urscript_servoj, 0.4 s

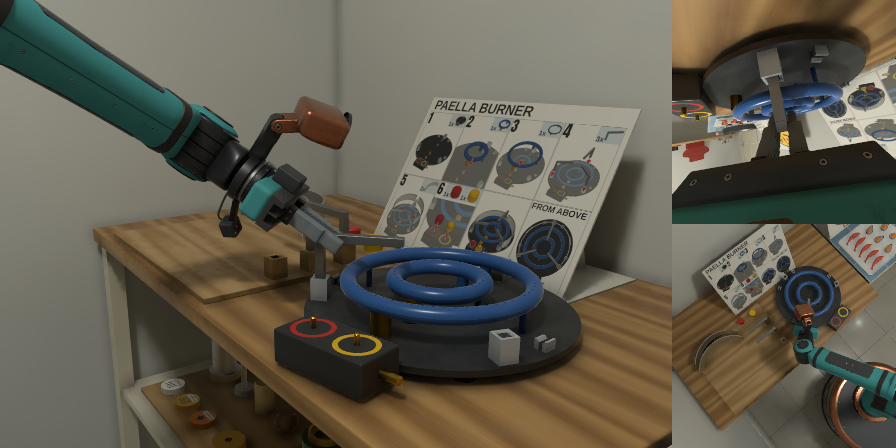R joints -35 0 120 -66 60 107, 655 204 101, 67 -49 -56, 59 81 0, 12. Camera 349 -535 327, 37 89 -25, 92 -39 0
servoj([-0.6140, -0.0085, 2.0870, -1.1483, 1.0440, 1.8656])
rq_move(228)

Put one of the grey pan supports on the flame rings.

servoj([-0.6145, -0.0039, 2.0959, -1.1564, 1.0390, 1.8806])
rq_move(255)
